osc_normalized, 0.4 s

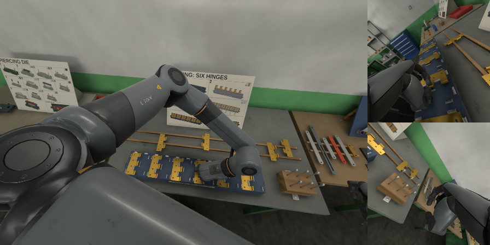R 401 -428 178, 6 -33 -94, 98 17 0, 6, tips 17 30 108, 25 62 109, 6 44 75, -13 41 66. L 319 33 48, 2 9 -100, 52 -85 -7, 0, tips 16 -36 107, 25 -54 110, 6 -45 63, -14 -43 56. Base. Head 26 54. Camera 116 32 674, 53 26 -81, 44 -90 0

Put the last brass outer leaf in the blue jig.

[0.000, 0.000, 0.000, 0.000, 0.000, 0.000, 0.87, 0.000, 0.000, 0.000, 0.000, 0.000, 0.000, 0.000, 0.000, 0.000, 0.000, 0.000, 0.000, 0.000, 0.000, 0.000, 0.000, 0.000, 0.000, 0.86, 0.007, 0.051, 0.002, 0.007, -0.050, 0.000, 0.000, 0.006, 0.026, -0.001, 0.007, 0.025, 0.000, 0.000, 0.000, 0.000, 0.000]
